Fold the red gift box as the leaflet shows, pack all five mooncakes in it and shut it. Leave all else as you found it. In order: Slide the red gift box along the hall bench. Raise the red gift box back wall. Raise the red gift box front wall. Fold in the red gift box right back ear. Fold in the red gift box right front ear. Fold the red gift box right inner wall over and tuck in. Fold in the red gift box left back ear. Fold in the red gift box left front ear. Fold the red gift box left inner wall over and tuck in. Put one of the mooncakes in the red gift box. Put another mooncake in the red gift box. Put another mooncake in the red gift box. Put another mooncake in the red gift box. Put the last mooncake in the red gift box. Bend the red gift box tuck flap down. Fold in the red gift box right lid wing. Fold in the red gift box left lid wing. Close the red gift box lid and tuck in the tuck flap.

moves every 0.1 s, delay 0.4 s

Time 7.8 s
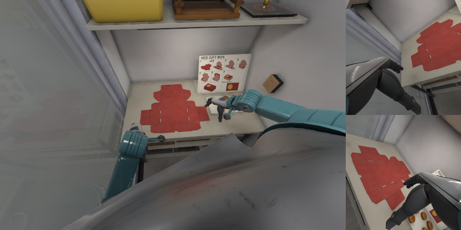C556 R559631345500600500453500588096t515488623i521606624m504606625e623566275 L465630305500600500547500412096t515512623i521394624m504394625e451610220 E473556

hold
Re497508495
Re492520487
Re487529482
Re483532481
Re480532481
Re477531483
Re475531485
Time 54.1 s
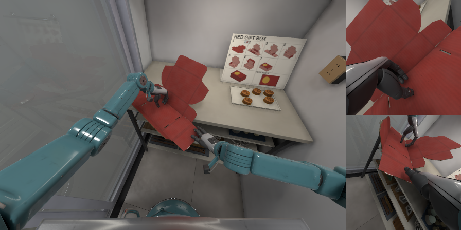C550 R538630306499600505476495597030t556604575i527644596m503654602e615583259 L486621374500600500425500434025t515478626i521437625m504438625e440577294 E500550

R503491496500495500500m500500499 L499506503t500492499
R509479498500498500500m499499501e512485503 L500508501
R500470509503498500500e502488514 L500510501t499494499
R486467521505497499500 L500512501
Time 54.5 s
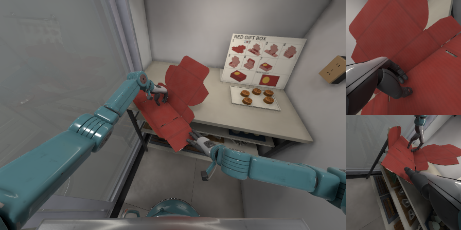C550 R533630302498600505467495594030t556604575i527643597m505655601e614584260 L485621376500600500425500434020t515473625i521437625m504438625e442574295 E500550

R479466528506497499500
R478466529506497499500 L499512500500500500500t499493498
R478466528506497499500 Lt499492498
R479468526506497498500 Lt498492498
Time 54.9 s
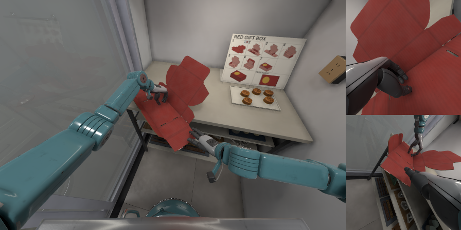C550 R534623303498600507462493592030t556604575i527643597m504654601e617580262 L485621377500600500425500434018t515471625i521437625m504438625e442573296 E500550

R487480517504498499500 L500512500
R495493508 Lt498491498
hold
Li500501500
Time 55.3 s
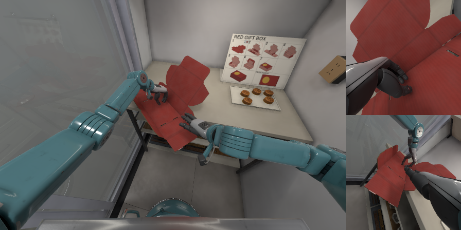C550 R525608314499599515457486589029t556604575i527643597m504653602e607579275 L485621377500600500425500434018t516471625i521437625m504438625e443573296 E500550

L500512500t498490498
hold
R501502502
R502502502
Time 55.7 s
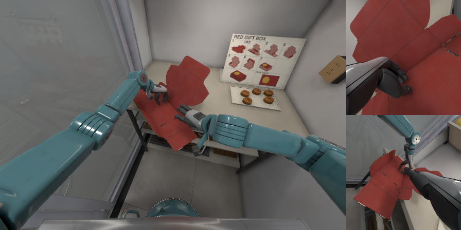C550 R521602318500598519456483588029t556604575i527643597m504653602e603578280 L485621377500600500425500434018t516470625i521437625m504438625e443573296 E500550

hold
Lt500497499i501499501
Lt500499500i501498501
Lt500501501
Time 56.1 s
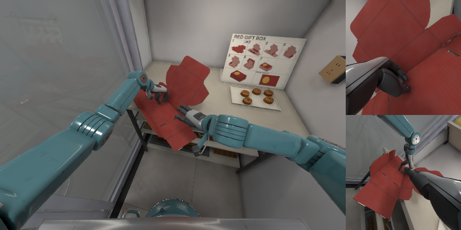C550 R522602318500598519456483588029t556604575i527643597m504653602e603578279 L485621377500600500425500434011t514465624i521439625m504438625e443573296 E500550

Rt504498500 Lt500502501i500496502m500499501
Rt523479509i498497503m500497502 Lt501503501
Rt529447525i496492507m500493504 Lt501505501
Rt509414538i495489509m500483506 Lt501506501i500495501
Rt466397532i496490507m500482503 Lt501507501i500494501
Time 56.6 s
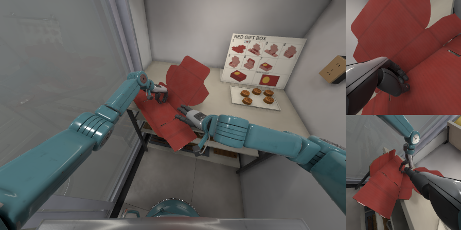C550 R522602318500598519456483588029t556604575i527643597m504653602e604578279 L485621377501600501425501434008t514463623i521440625m504438625e443573296 E500550

Rt435408511m500489501 Li500493501
Rt445442495m500494499 Lt502508502i500492502
Rt466471488i500499500 Lt502509503
Rt491489492 Li500492502m500498501
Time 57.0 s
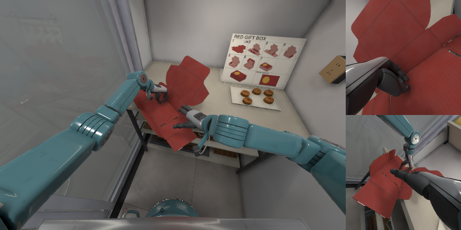C550 R522602318500598519456483588067t583558598i523636603m504644607e604578279 L485621377501600501425502434009t514464623i521441625m504438625e443573296 E500550

Rt495496495 Lt502510503
Rt496499498 Lt502510502i500493501
Rt497500499e502494503
Re505484508 Lt502509502m500501500
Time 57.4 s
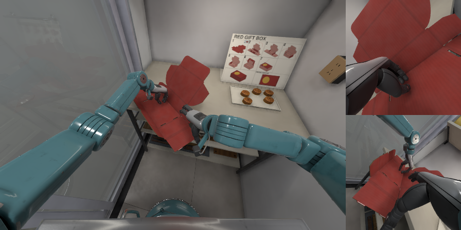C550 R522602318500598519456483588096t521468611i521630607m504631608e604578279 L485621377501600501425502434011t514465623i521440625m504438625e443573296 E500550

Re506476512 Lt502509501i501497500m500501499
Re506474513 Li501498500
Re505474512 Li501500500
Re503474511 Lt501507501i500498500
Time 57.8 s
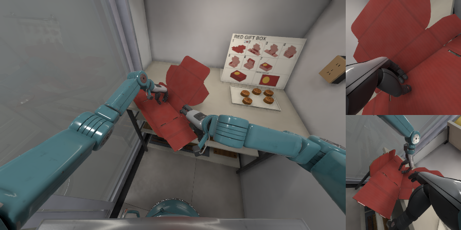C550 R522602318500598519456483588096t515464607i521629607m504631608e604577279 L485621377501600501425501434017t515468624i521435626m504437626e443573296 E500550

Re502479508 Lt500496499i499504499m500502499
Lt501487497i499509498m500504499
Lt502480494i499514496m500506498
Lt502479493i500514496m500506498
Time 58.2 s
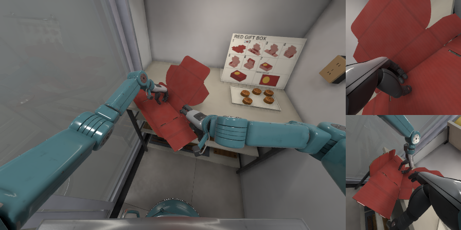C550 R522602318500598519456483588096t515464606i521629607m504631608e606567284 L485621377500600501425501434018t516469624i522434625m504438625e443573296 E500550

Lt502485495i500507498m500503499
Lt499513504i501492504m500493503
R504502501500499500500t500505505i500495505m500494505 Li500489504m500491503
R511506503500498500500t500511509i500489509m500489509 Li501487505m500490504
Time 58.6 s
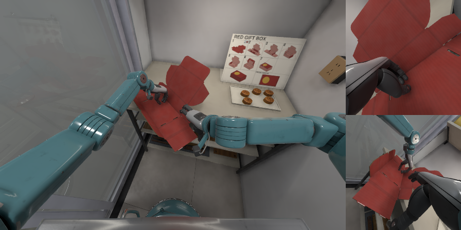C550 R522602318500598519456483588096t515464606i521629607m504631608e607562287 L485621377500600501425500434007t515463623i521442624m504442624e443573296 E500550

R517509505500497500500t500511509i500489510m500488510 Lt499512503i501487504m500492503
R519510506500496500500t500509507i500488509m500488509 Lt500512503i501487503m500493503
R519510506500496500500t500506504i500487508m500488508 Lt500511503i501487503
R519510505500497500500t500504503i500485508m500487507 Lt500511502i500487502
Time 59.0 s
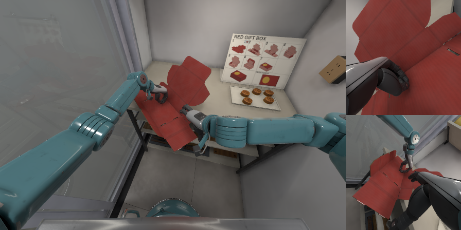C550 R523603319500598519455483588096t515465607i521629608m504629609e608561286 L485621377501600501425501434001t516459622i521445623m504441624e443573296 E500550

R519510505500497500500t500504502i500487506m500487504 Lt500511502i500489502
R519510506500496500500t500505503i500488503m500487502e515491485 Lt500510502
R519509506500496500500t500507504i500490501m500494500 Lt500509502
R519509506500497500500t500508504i500495500m500495500
